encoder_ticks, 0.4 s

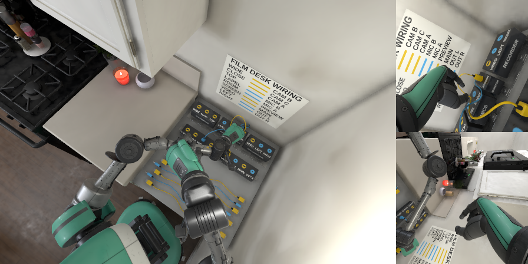R joints 129 -3 -35 61 81 -91 -53, 474 118 509, 70 24 -67, -32 95 1, 10, tips 15 29 125, 15 65 125, 6 44 74, -10 40 66, -21 39 60. L joints 125 19 -120 70 53 -51 57, 774 124 130, 42 35 -84, -91 21 -37, 8, tips 14 -31 124, 16 -64 126, 7 -44 74, -9 -40 66, -21 -39 59. Torso joints 170. Base. Camera 355 17 1028, 29 22 -93, 77 -63 8
3519,2018,1648,2744,2973,1016,1448,10,15,29,125,15,65,125,6,44,74,-10,40,66,-21,39,60,3473,2263,686,2843,2650,1468,2692,8,14,-31,124,16,-64,126,7,-44,74,-9,-40,66,-21,-39,59,170,0,0,2048

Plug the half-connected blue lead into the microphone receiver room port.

3519,2018,1648,2745,2973,1016,1448,10,15,29,125,14,64,125,6,44,73,-10,40,66,-21,39,60,3435,2209,714,2777,2652,1340,2838,8,15,-30,124,15,-64,126,7,-43,73,-9,-40,65,-21,-39,59,170,0,0,2048
